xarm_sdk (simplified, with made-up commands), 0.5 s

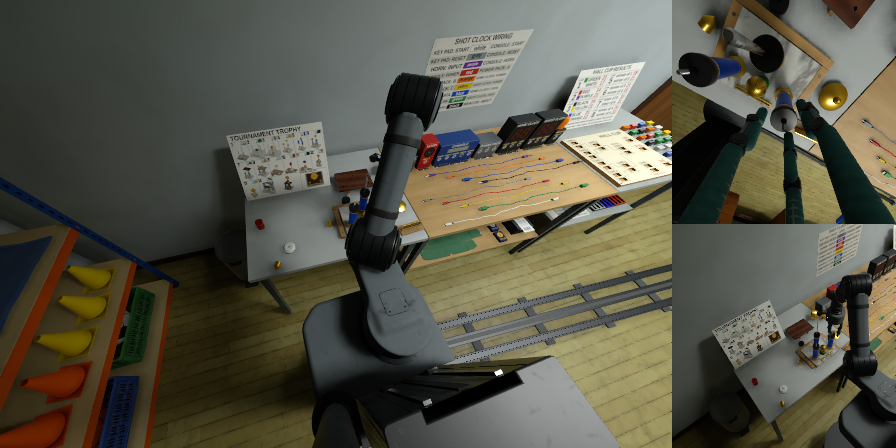R 503 -211 924, 0 0 -100, 96 -30 0, 53. Base. Head -17 56. Camera 8 148 1614, 53 -16 -83, -29 -96 0
arm.set_servo_cartesian([503.3, -210.6, 924.0, 180.0, 0.1, 72.7])
arm.set_gripper_position(351)
base.move(0.0, 0.0, 0.0)
head.move(-17.0, 56.2)

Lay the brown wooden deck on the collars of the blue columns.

arm.set_servo_cartesian([503.9, -210.3, 998.3, 179.9, 0.1, 72.7])
